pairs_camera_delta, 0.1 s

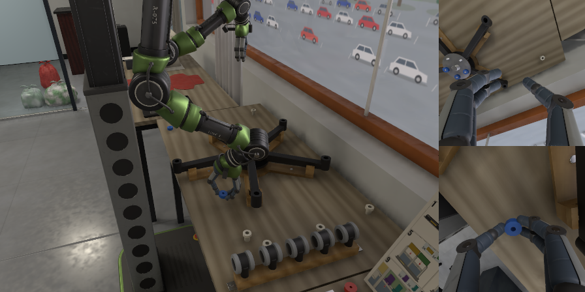R 12 158 1101, -13 80 58, 96 24 -12, 19, tips 0 -18 145, 12 17 146, -12 19 147. L 100 -393 1423, 3 86 50, 30 -49 82, 36, tips 0 27 146, 12 -26 146, -12 -26 147. Base. Camera 740, -3 -86 -50

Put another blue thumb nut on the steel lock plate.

R: position x=+5 y=-31 z=+25 rotation rx=+3.5 ry=-16.8 rz=-16.6 grip=-15 thumb thumb_x=+0 thumb_y=+12 thumb_z=-4 index index_x=+0 index_y=-9 index_z=-3 middle middle_x=+0 middle_y=-12 middle_z=-4 | L: position x=+0 y=+0 z=+0 grip=+1 thumb thumb_x=+0 thumb_y=+1 thumb_z=+0 index index_x=+0 index_y=+0 index_z=+0 middle middle_x=+0 middle_y=+0 middle_z=+0 | base forward=+0 left=+0 turn_left=+0.0
